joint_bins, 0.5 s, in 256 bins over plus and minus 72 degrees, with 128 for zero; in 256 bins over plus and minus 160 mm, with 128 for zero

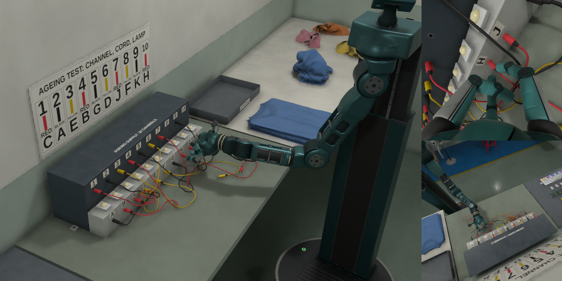R joints 60 18 80 107 25 72, 311 -571 849, 9 -77 -64, -7 63 -77, 27, tips 0 30 107, 15 9 152, -16 9 152. Torso joints 617. Base. Camera 1710 464 2009, -70 -47 -53, -57 82 3

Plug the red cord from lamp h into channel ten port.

140 117 144 152 87 100 47 128 128 128 128 128 128 128 128 128 128 128 128 128
